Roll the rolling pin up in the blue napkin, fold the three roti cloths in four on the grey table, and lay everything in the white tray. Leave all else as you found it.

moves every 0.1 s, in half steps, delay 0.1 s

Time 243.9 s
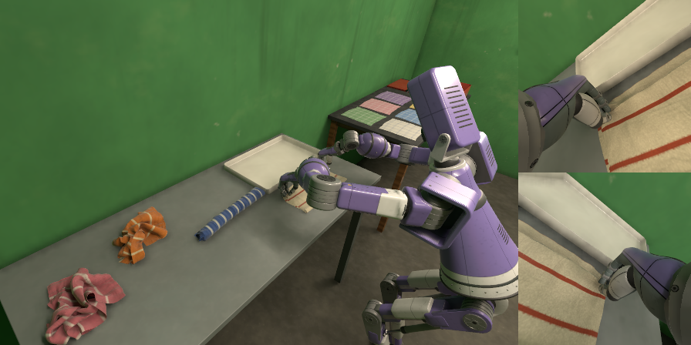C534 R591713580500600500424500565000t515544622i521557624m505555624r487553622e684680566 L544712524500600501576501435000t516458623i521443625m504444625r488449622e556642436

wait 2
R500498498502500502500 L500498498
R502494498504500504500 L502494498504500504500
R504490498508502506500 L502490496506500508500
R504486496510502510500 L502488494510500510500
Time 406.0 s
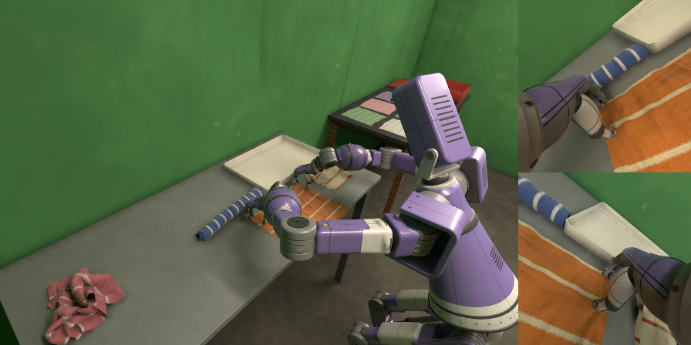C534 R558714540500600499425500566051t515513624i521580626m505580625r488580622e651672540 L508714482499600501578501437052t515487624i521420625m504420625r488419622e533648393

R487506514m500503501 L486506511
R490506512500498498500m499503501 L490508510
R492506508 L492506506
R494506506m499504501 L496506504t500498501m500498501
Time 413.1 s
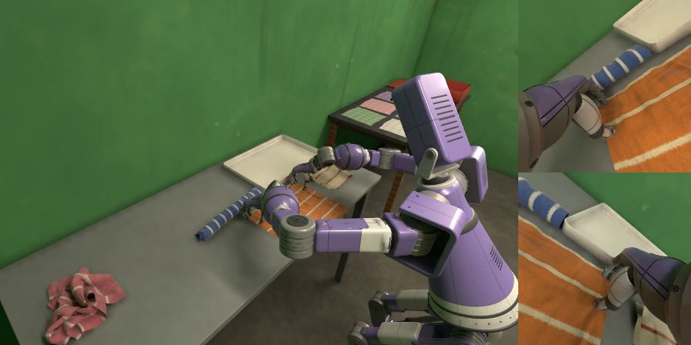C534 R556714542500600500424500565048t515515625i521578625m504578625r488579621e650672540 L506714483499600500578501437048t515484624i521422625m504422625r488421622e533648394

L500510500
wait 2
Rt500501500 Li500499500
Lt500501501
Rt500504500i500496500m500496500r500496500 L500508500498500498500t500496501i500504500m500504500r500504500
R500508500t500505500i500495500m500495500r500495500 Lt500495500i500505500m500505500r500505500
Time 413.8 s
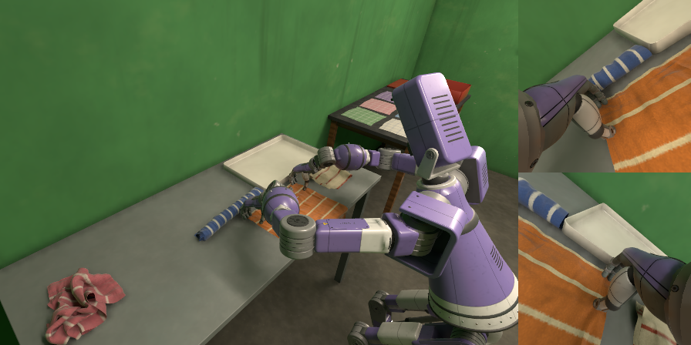C534 R556714542500600500424500565048t515515625i521578625m504578625r488579621e650672540 L506714483499600500578501437048t515484624i521422625m504422625r488421622e533648394

Rr500495500 Lm500505500r500505500
Rt500505500i500495500m500495500r500495500 Lt500495500i500505500m500505500r500505500
Rt500505500i500495500m500495500r500495500 Lt500496500i500505500m500505500r500505500
Rt500505500i500495500m500495500r500495500 Lt500496500i500505500m500505500r500505500
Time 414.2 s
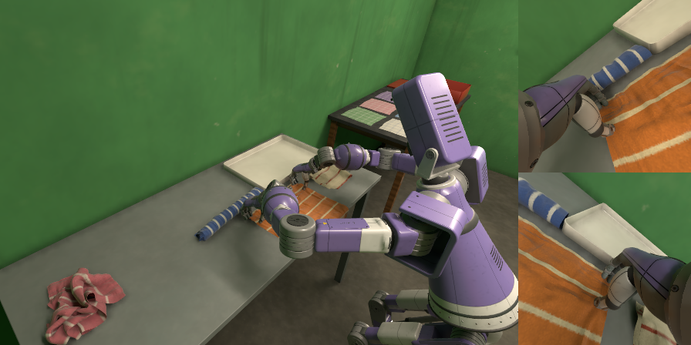C534 R556714542500600500424500565039t515518625i521573625m504572625r488572622e650672540 L506714484500600500577500437038t515481624i521427625m504428625r488427622e533648395

Rt500505500i500495500m500495500r500495500 L500510498t500495500i500505500m500505500r500505500
Rt500506500i500495500m500495500r500495500 Li500505500m500505500r500505500
Rt501506500i500495500m500495500r500495500 Lt500495500i500505500m500505500r500505500
Rt501507500i500495500m500495500r500495500 Lt501494500i500505500m500505500r500505500
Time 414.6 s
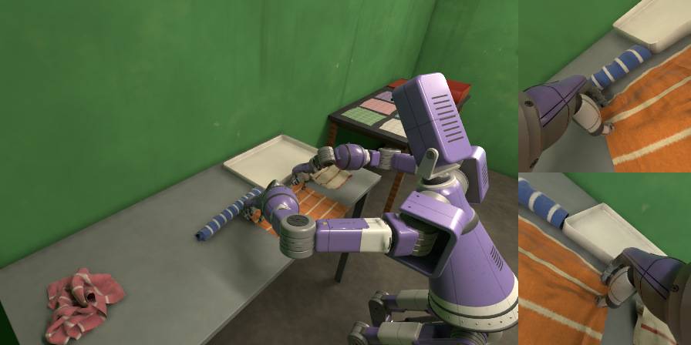C534 R557714542500600500424500565029t514522625i521567625m504566625r488566622e650672540 L507714483500600500577500437030t514478625i521433625m504434625r488434622e533648395

Rt501507499i500495500m500495500r500495500 Lt501494500i500505500m500505500r500505500
Rt500508499i500495500m500495500r500495500 L498508498t501493500i500505500m500505500r500505500
Rt500507500i500495500m500495500r500495500 Lt500493500i500505500m500505500r500505500
Rt500505500i500495500m500495500r500495500 Lt500493500i500505500m500505500r500505500
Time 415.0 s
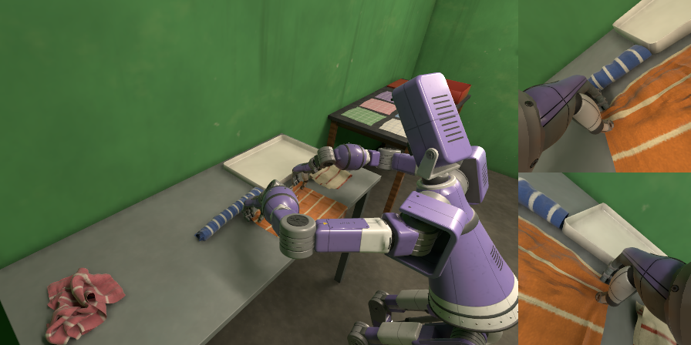C534 R556714542500600500424500565016t515529624i521561625m504560625r488560622e650672540 L507714483500600500578500437019t515473625i521439626m504441625r488440622e533648395

Rt500505500i500495500m500495500r500495500 Lt500493499i500506500m500505500r500505500
Rt500506500i500494500m500495500r500495500 Lt500493499i500506500m500505500r500506500
Rt500506500i500494500m500495500r500495500 Lt500493500i500506500m500505500r500506500
Rt500506500i500494500m500495500r500495500 L500510500t500495500i500506500m500505500r500506500
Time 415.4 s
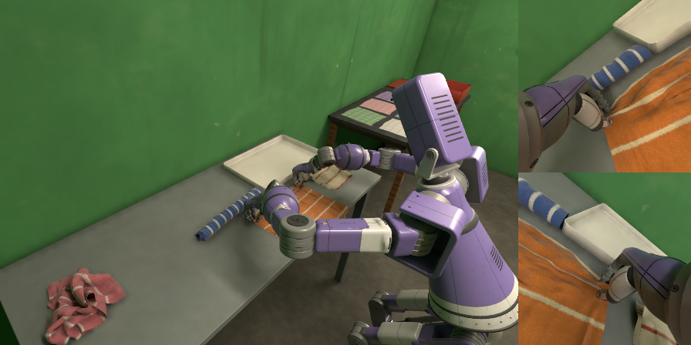C534 R556714542500600500424500565005t515534625i521555626m504553626r488554622e650672540 L506714483500600500578500437005t515466624i521445626m504447625r488447622e533648394

Rt500507500i500493499m500494500r500495500 Lt500495500i500507499m500505500r500506500
Rt501505498i500495498m500498499r500496500 Lt500494499i500507498m500506499
Rt502519494i499488496m501494497 Lt501487496i499508497m500504498
Rt503532487i498482493m501490495 L500510498t503474490i498514494m501508496
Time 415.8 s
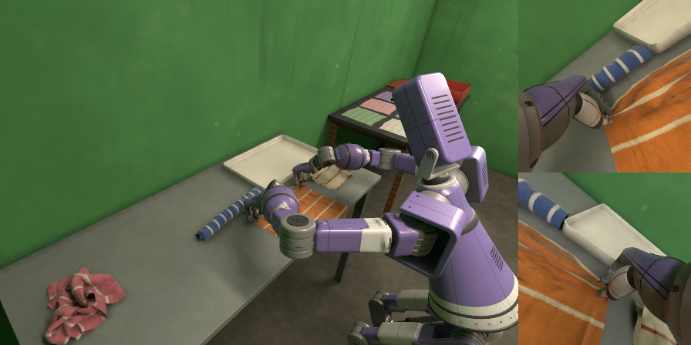C534 R556714542500600500424500565001t515535626i521552626m504551626r487548622e650672540 L506714483500600500578500437001t514465625i521449626m504450626r487453622e533648395

R502508500t504538482i497478490m501488494 Lt505463483i497520491m501511494
Lt505463483m501511494
hold
Lm501511494
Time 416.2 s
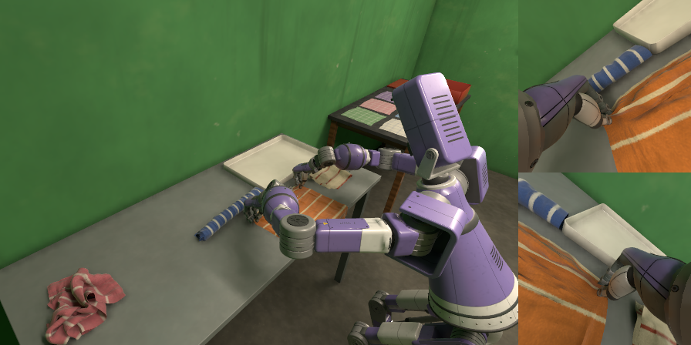C534 R557714542500600500424500565000t515537625i522550626m504550626r487547622e650672540 L506714483500600500577500437000t514463625i522451625m505451626r488454622e533648395

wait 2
R500506500 L500506498
R500502500 L500500498
R500492500 L500492500500500502500
R500480500500498502500t504537482m501488494 L500480500502500502500
R500468500502498504500 L500466500504500504500t505465483
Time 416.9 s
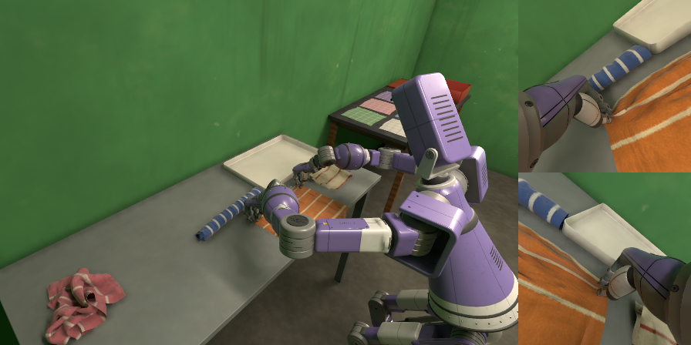C534 R557713542500600500424500565000t515537625i522550626m504550626r487547622e650671540 L507713483500600500578500437000t514462625i522451625m505451626r488454622e533647394

R500458500504500504500 L502458498504500504500
R500454500506500504500 L502452498506500506500
R500450500506500506500 L500450498506502506500t505464483i496520490m500512494
R500444500508500508500 L500444500508502508500
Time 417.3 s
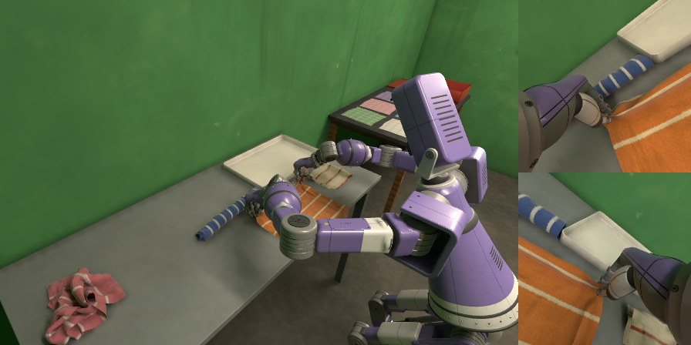C534 R556705542497600502424496564000t516537625i522550626m505550627r487547622e650669541 L507705483496600503577505437000t514462625i522451625m505451626r488454622e533645391

R500438500510500510500 L502438500508500510500
R500432500512500512500 L502432500510500512500e503474482
R500428500511500514500 L500428500511502514500
R500424500513500517500e506474510 L500424500513502517500
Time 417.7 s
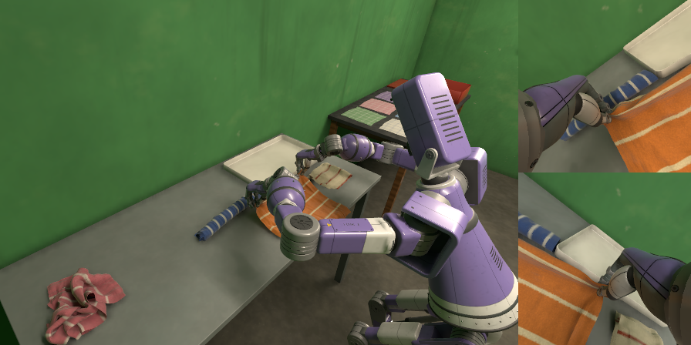C534 R556693543490599509424487564000t516537625i522550626m505550626r487547622e651665542 L507693483489599508576514437000t514461625i522450625m506450627r488454622e533641388

R500424500513500517500e506474510 L500424500515502517500
R500422500515500517500e504474508 L500424500515502517500
R500422500515500517500e504474506 L498422502515500517500
R500428502513500517500m500487493 L498428502513500515500
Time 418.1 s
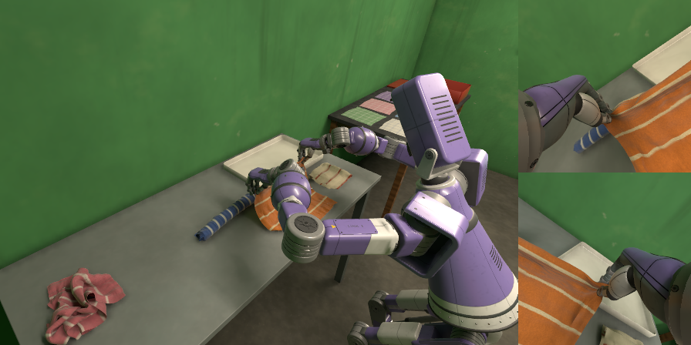C534 R556677543478596518427472562000t515537625i522550626m505550627r487547622e653660544 L506677484478596519573529438000t514461625i522451625m506450627r488454622e534638383

R498430504513500515500 L498428502513500515500
R498430502513500515500t504537482 L498430502513500517500e504484492
R496428502513500517500i496478489 L498430502513500517500e504482494
R496430504513500517500 L496432504513500515500e504482496
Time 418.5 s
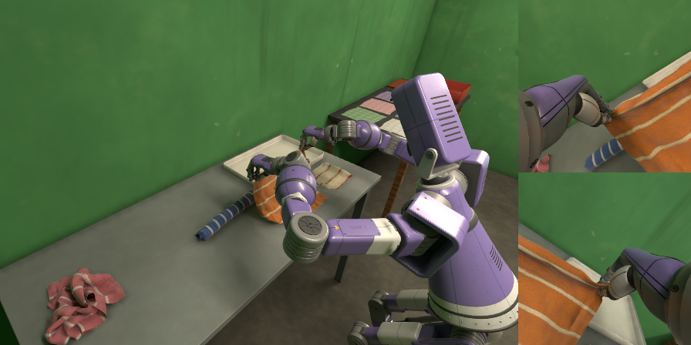C534 R555662544468591527431458558000t515538625i522550626m502546625r487547622e653656545 L505662484467590528569543441000t514461625i522451625m506450627r488454622e535635381

R496430504513500517500 L496430504513500515500
R494430504513500515500e498476502 L494430506513500517500
R494432506513500515500e496474500 L494430506513500517500
R494436508513500515500e496478500 L494436506513500515500
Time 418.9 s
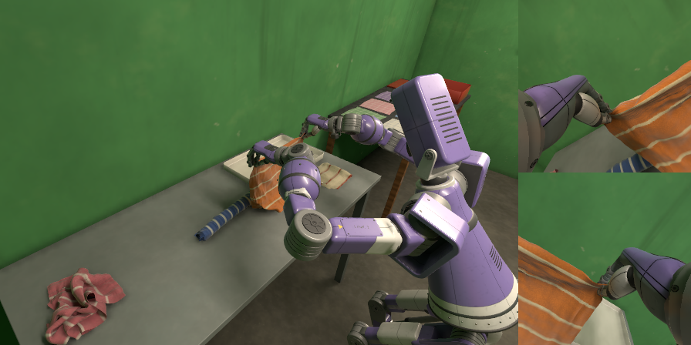C534 R554649545459584534435446555000t515538625i522551626m502546625r487547622e652652546 L504649485459584535564554445000t514461625i522451625m506450627r488454622e536632380

R494446506511500514500e496486500 L496446504512500512500
R494458504510500512500 L496458504510500510500
R496474502 L496472502506500508500
R498488502502500504500 L498486502504500504500
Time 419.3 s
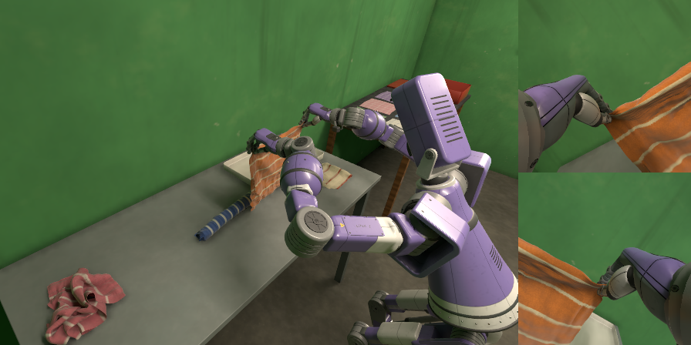C534 R552635546450576542442435549000t515538625i522551626m502546625r487547622e651648546 L503635487450576542558565451000t514461625i522451625m506450627r488454622e536630380

R500496502
hold
hold
hold
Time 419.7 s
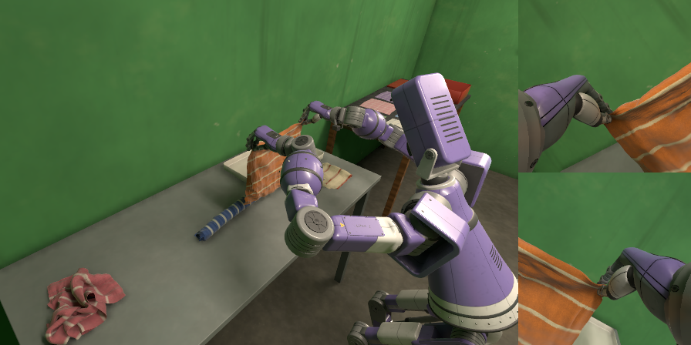C534 R552634546449575542443434549000t515538625i522551626m502546625r487547622e651648546 L503633487449574543556567452000t514461625i522451625m506450627r488454622e536630380

hold
hold
R500504500500500498500 L498504500
R500510500 L498510500498500498500
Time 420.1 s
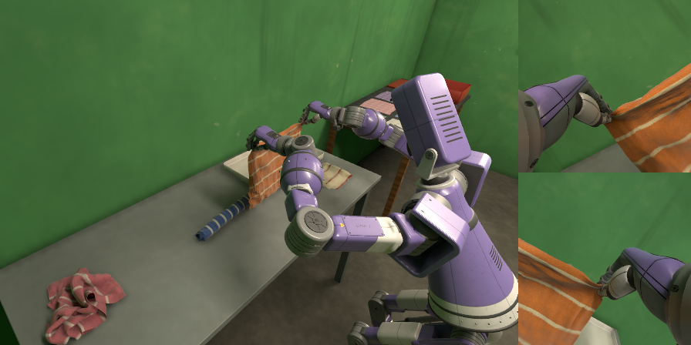C534 R552634546449575542443434549000t515538625i522551626m502546625r487547622e651648546 L503633487449574543556567452000t514461625i522451625m506450627r488454622e536630380

R500518498498500496500 L498520498496500496500
R502526498496502494500 L500526498496500494500
R502532496494502492500 L502532498494500494500
R504534494494500492500 L502534498492500492500
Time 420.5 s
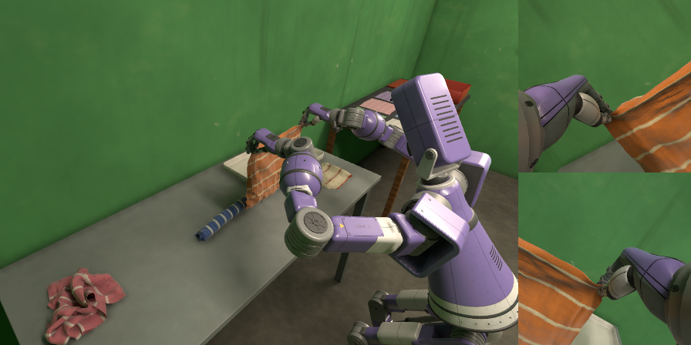C534 R552637546451577542442436550000t515538625i522551626m502546625r487547622e651649546 L502637487451576542558565451000t514461625i522451625m506450627r488454622e536630380

R506534494494500492500 L502536496492500492500
R508532494492500492500 L504534496492500492500
R512532490492500492500 L510532490492500492500
R519530485492500492500e510502502 L517530487492500490500
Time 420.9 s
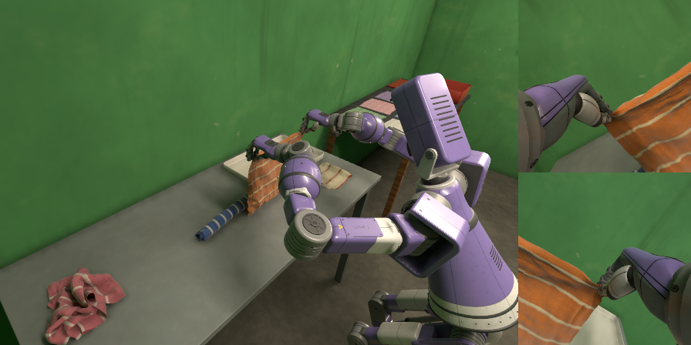C534 R553643545455580539438441552000t515538625i522551626m502546625r487547622e652651545 L503643486455580539561560448000t514461625i522451625m506450627r488454622e536632380

R523530479492500490500e514500505 L523530479492500490500
R527528475490500490500 L527530477490500490500
R527528475490500490500 L529530475490500490500
R529530477490500490500 L529530475490500490500
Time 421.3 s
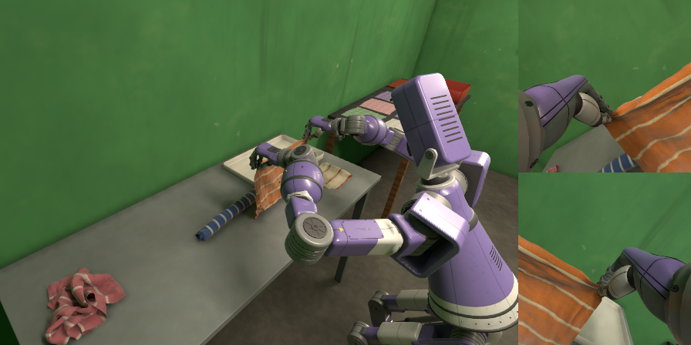C534 R558650541461586534434449555000t515538625i522551626m502546625r487547622e654652546 L508650482461586533565551444000t514461625i522451625m506450627r488454622e536633377

R527532477490500490500 L529530475490500490500e505500486
R527532477490500490500 L527532477490500490500e505498486
R527534477490500488500 L525534477490500490500e505498484
R525532479490500488500 L525534479490500490500
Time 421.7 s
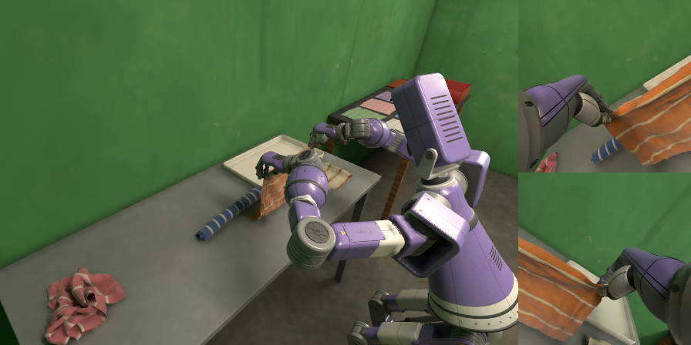C534 R564657536468590528431457558000t515538625i522551626m502546625r487547622e656654546 L514657477467590528569543441000t514461625i522451625m506450627r488454622e537633374

R525536477490500488500i496478489 L527534477490500490500
R525536477490502490500 L527536477490500488500
R527536477490500490500 L525536477490500488500
R527534479490500488500 L525534479488500488500
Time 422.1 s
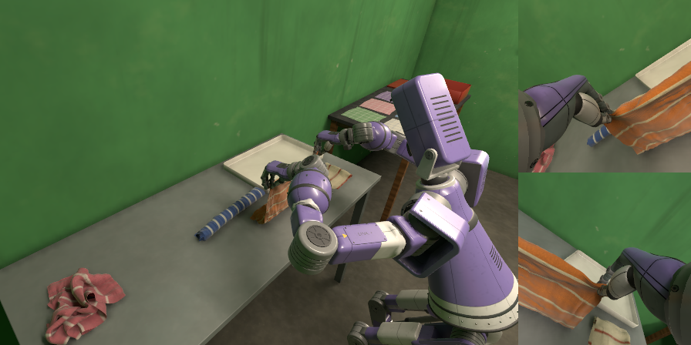C534 R570664531475594522428467561000t515539625i522551626m502546625r487547622e657656546 L520664472474594522572534439000t514461625i522451625m506450627r488454622e538634372

R525534479488500488500 L525534477488500488500
R525534477488500488500 L525536477488500488500
R525534477488500488500e504506498 L525536477488500488500
R525536479489500486500e506504500 L525534479488500488500
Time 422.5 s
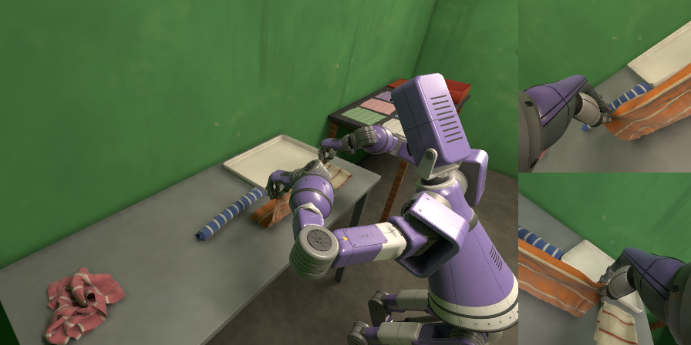C534 R575672526483597515426477563000t515539625i522551626m502546625r487547622e658658546 L525672467483597515574523437000t514461625i522450625m506450627r488454622e538636370

R525536479489500486500 L527536479489500486500
R525536477489500486500 L525536479487500485500
R525534477487500485500 L525534477487500485500
R525534479487500485500 L525534479487500485500
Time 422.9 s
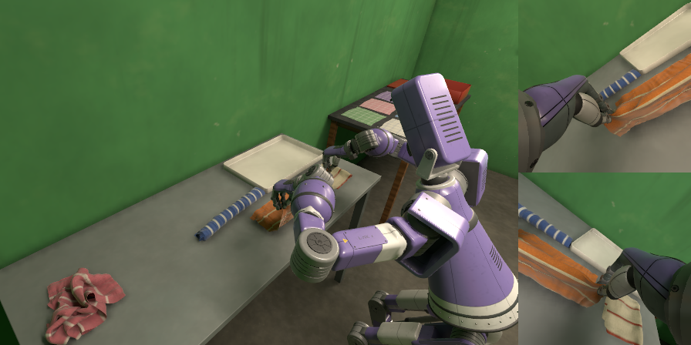C534 R580678522491599508424488564000t515539625i522551626m502546625r487547622e659660546 L530678463491599508576512436000t514461625i522450625m506450627r488454622e539637369

R525534479487500485500e510498502 L525536479487500485500
R525536479489500486500e512490504 L525536479487500485500
R525534479489500486500e508494502 L525534477489500486500
R525534479488500488500 L525534477490500488500
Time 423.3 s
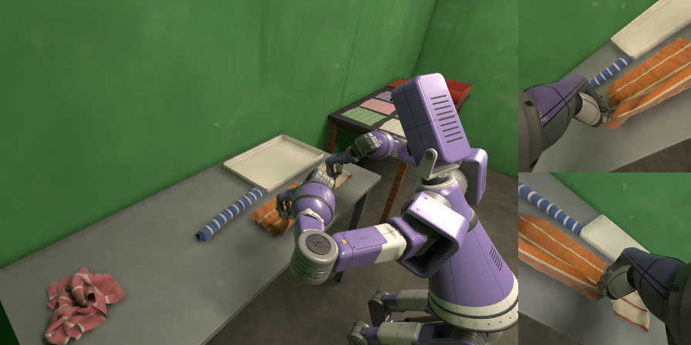C534 R587686517503600498424503565000t515539625i522551626m502546625r487547622e661660546 L536686458502600497576496435000t514461625i522450626m506450627r488454622e539638368

R525532479490500488500 L523532479490500490500
R525532479490500490500 L525532481490500490500
R525532477490500490500 L525534479490500490500
R525532479490500490500 L523532479490500490500
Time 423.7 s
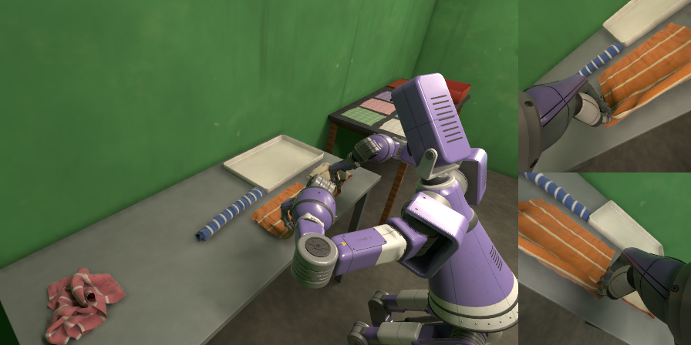C534 R592693512512599491425515564000t515539625i522551626m502546625r487547622e662663546 L542693453511599491575486436000t514461625i522450626m506450627r488454622e539640367

R525532479492500490500 L523532477492500490500e502500492
R525532481492500492500 L525532479492500492500e502502494
R523530479492500492500 L525530479492500492500
R523530479492500492500 L525530481492500492500
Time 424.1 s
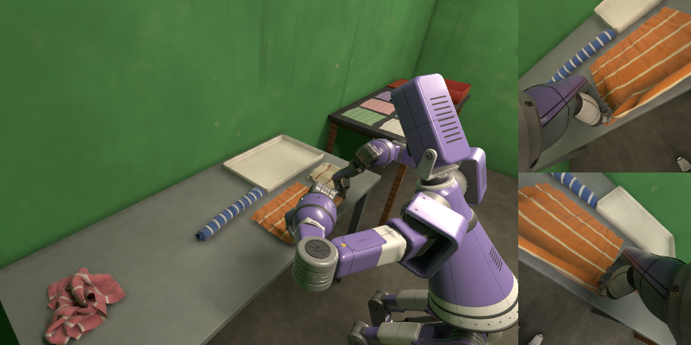C534 R598700508518597485426523563000t515539625i522552626m502546625r487547622e664666545 L547700449517597485574477437000t514461625i522450626m506450627r488454622e539641366

R521530481494500492500 L521528481494500492500
R521524483496500494500 L519524483496500494500
R515516487496500496500 L515518487496500496500
R510512492 L510512492
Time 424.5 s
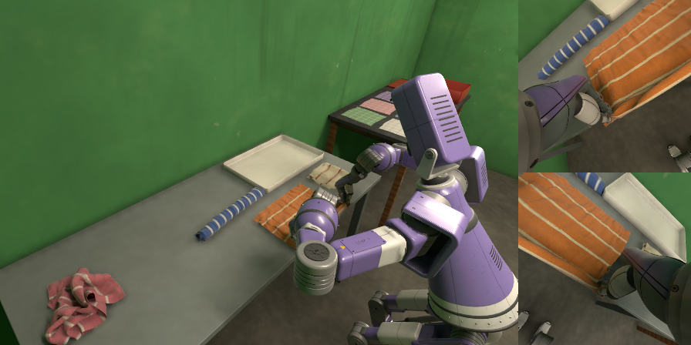C534 R602705504523595481427530562000t515539625i522552626m502546625r487547622e666669545 L552705445523596481573471438000t514461625i522450626m506450627r488454622e540643365

R504506498 L504506496
hold
hold
hold
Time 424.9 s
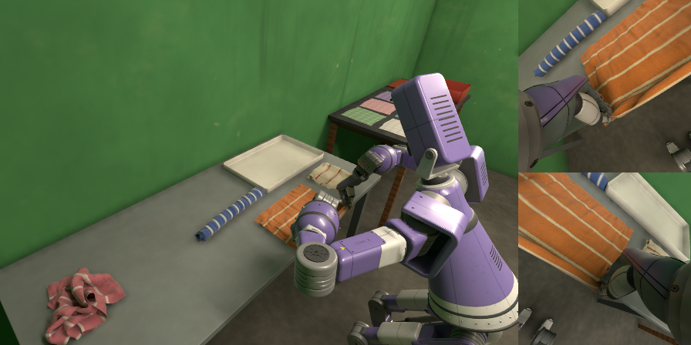C534 R604707503524595480428531562000t515539625i522552626m502546625r487547622e667670544 L553707443523595480572469438000t514461625i522450626m506450627r488454622e540644365

R500500500
L500502500t504469486i497518492m499511494r500499500
Lt503485494i498506497m499502497r500493500
L500504500t502494498i499500499m499499498r500494500
L500504500t502503499i500492500m500492499r500491500
L500504500t502498499i500493501m500497499r500498500
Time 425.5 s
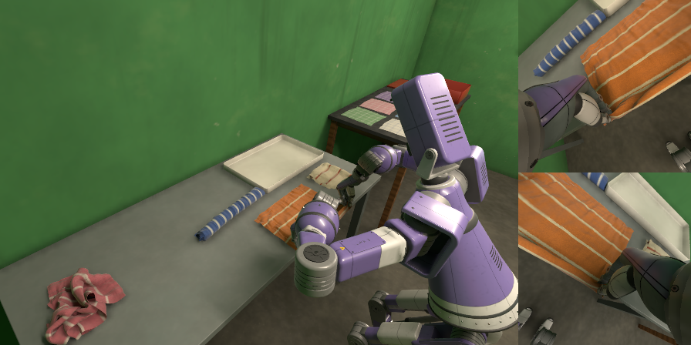C534 R604707503524595480428531562000t515539625i522552626m502546625r487547622e667670544 L553708444523595480572469438000t513462625i521450625m504449626r488449622e540644365

L500504500t503504500i500490499m500492500r500494500
Lt501510500i500488499m500491500r500492499
Lt500514500i500488499m500487500r500487500
Lr500488500
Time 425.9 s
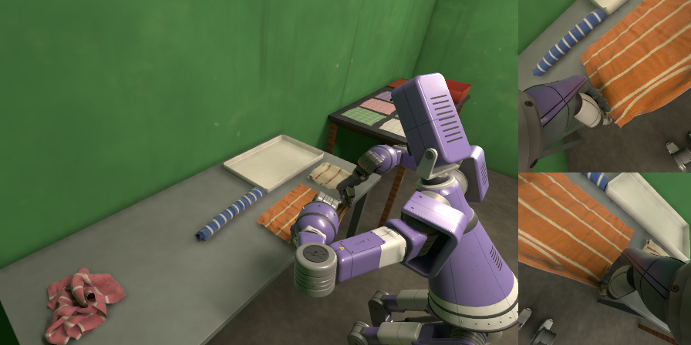C534 R604707503524595480428531562000t515539625i522552626m502546625r487547622e667670544 L553708443523595480572469438006t515463624i521441626m504442625r488443622e540644365

hold
Lr500497500
hold
Lt500502500i500499500m500498500r500499500
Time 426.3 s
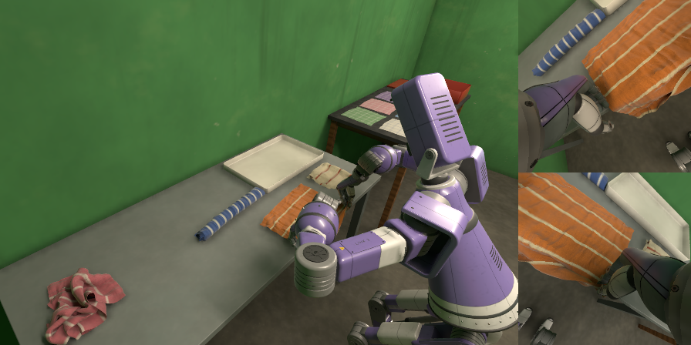C534 R604707503524595480428531562000t515539625i522552626m502546625r487547622e667670544 L553708444523595480572469438029t515475624i521431625m504431625r488430622e540644365

L500496502
L498490504502500502500t500504500i500496500m500496500r500496500
L496482506r500497500
L494478506504500504500t500504500i500496500m500496500r500496500
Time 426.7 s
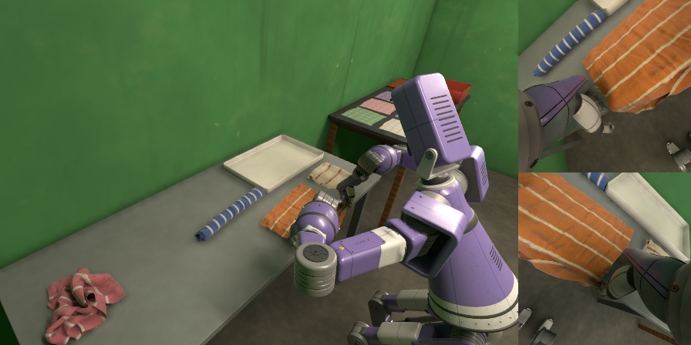C534 R604707503524595480428531562000t515539625i522552626m502546625r487547622e667670544 L553707444523595480573470438033t515477624i521429625m504429625r487429622e540644365

L490480510506500506500t500504500i500496500m500496500r500496500
L485486513508498508500t500504500m500496500r500496500
L481492517510498510500t500506500i500495500m500495500r500495500
L479498519510500512500t500504500i500497500m500497500r500497500
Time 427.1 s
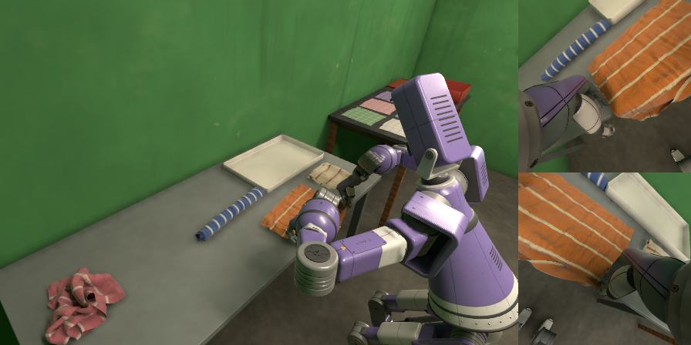C534 R604707503524595480428531562000t515539625i522552626m502546625r487547622e667670544 L551704445520597483574474437042t515481624i521425625m504424625r487424622e540643365

L475502523511502514500t500506500i500494500m500494500r500494500
L473504525513500515500t500503500i500497500m500497500r500497500
L473504525512500512500t500506500i500493500m500494500r500494500
L475504523510500512500t500503500i500497500m500498500r500498500e496500508
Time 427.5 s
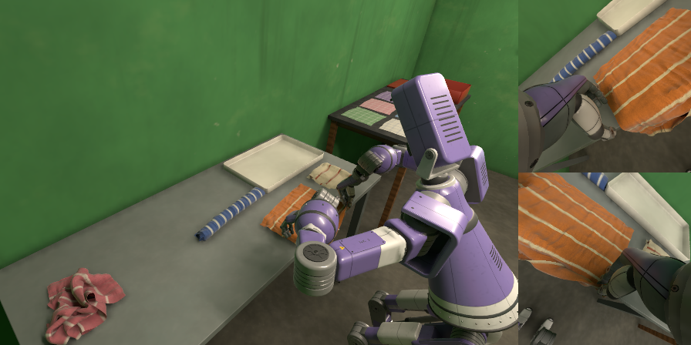C534 R604707503524595480428531562000t515539625i522552626m502546625r487547622e667670544 L545704451510599492576487436055t515488624i521419625m504418625r487418622e540644366

L479508519510500510500t500506500i500495500m500495500r500495500e498500508
L483512515508500508500t500502500i500498500m500498500r500498500
L488516512506500506500t500504500i500496500m500496500r500496500
L490518510504500504500i500498500
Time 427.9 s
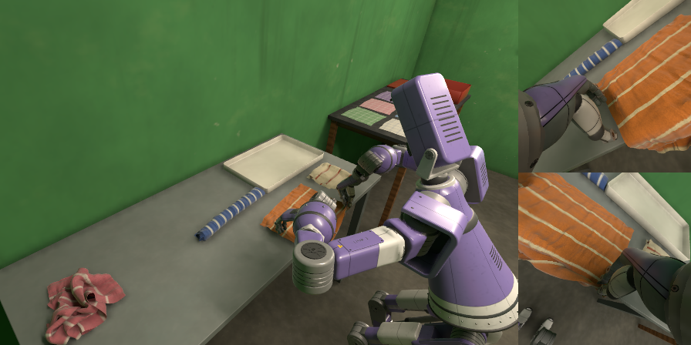C534 R604707503524595480428531562000t515539625i522552626m502546625r487547622e667670544 L541705455502600498576497435064t515493624i521414625m504414625r487413622e539644367

L494516506504500504500i500498500r500497500
L496510504m500499500
hold
hold
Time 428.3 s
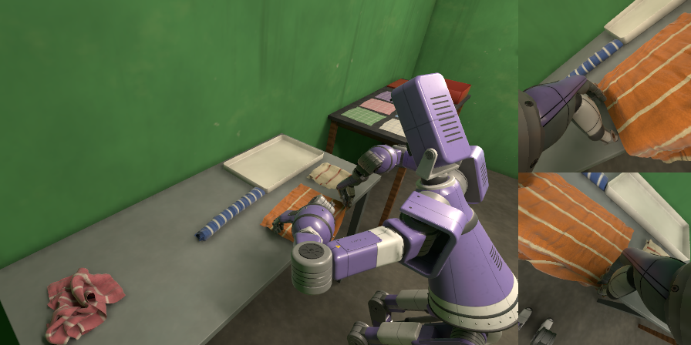C534 R604707503524595480428531562000t515539625i522552626m502546625r487547622e667670544 L539708456500600500576500435069t515495624i521411625m504411625r487410622e539646368

hold
L498498504r500501500
L492496510t500498500i500502500m500502500r500503500
L485492517t501494500i500503500m500501500
L479490523t500497500m500502500
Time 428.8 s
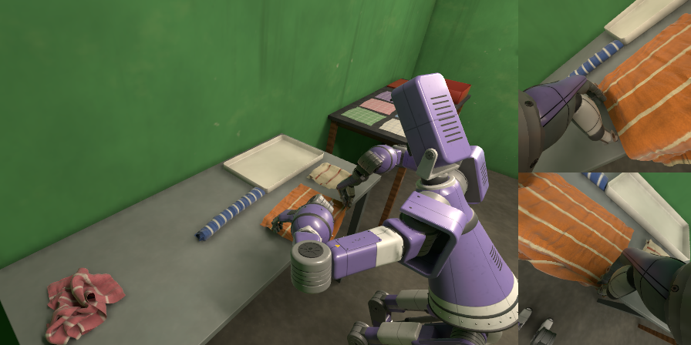C534 R604707503524595480428531562000t515539625i522552626m502546625r487547622e667670544 L538708458500600500576500435067t515494624i521412625m504412625r487412622e538646369

L473490529t500495500i500503500r500503500
L471492531t501488500i500508500m500505500r500505500
L471494529t500498500i500504500r500504500
L471498531t500494500i500504500m500503500r500505500
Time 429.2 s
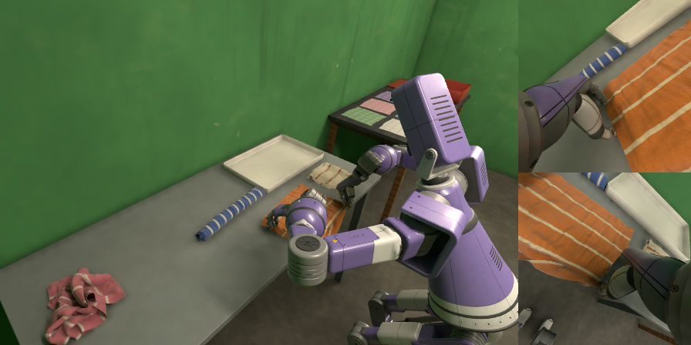C534 R604707503524595480428531562000t515539625i522552626m502546625r487547622e667670544 L532706464500600500576500435053t515485624i521418625m504415625r487416622e537645373

L471502531t500486498i500509499m500505499r500503500e493496530
L471508533t500498500i500503500m500504500r500504500e493496532
L469512531500500500500m500505500r500503500e493498530
L471516529t500506501i500499501m500504501r500503500
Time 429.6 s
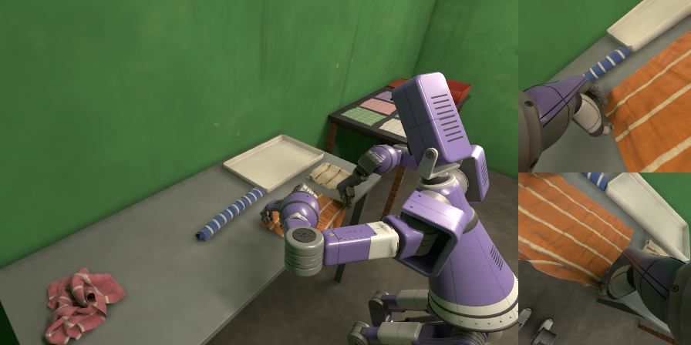C534 R604707503524595480428531562000t515539625i522552626m502546625r487547622e667670544 L526707470500600500576500435041t515479624i521424625m504420625r487420622e535644379

L477516523
L481516519
L488518512
L492518508500500500500
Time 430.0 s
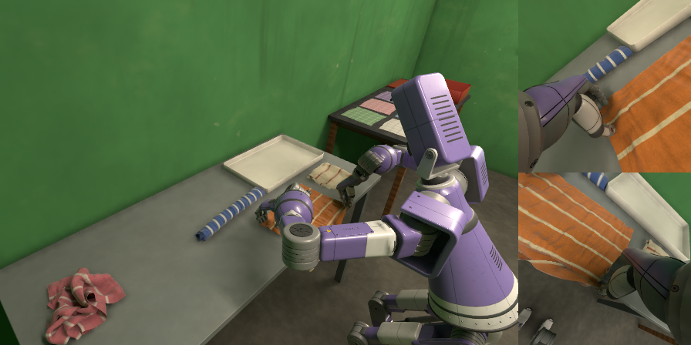C534 R604707503524595480428531562000t515539625i522552626m502546625r487547622e667670544 L522710474500600500576500435044t515483624i521424626m504424626r487423622e534646384

L496516504
L498514502
L500510500
L500506500
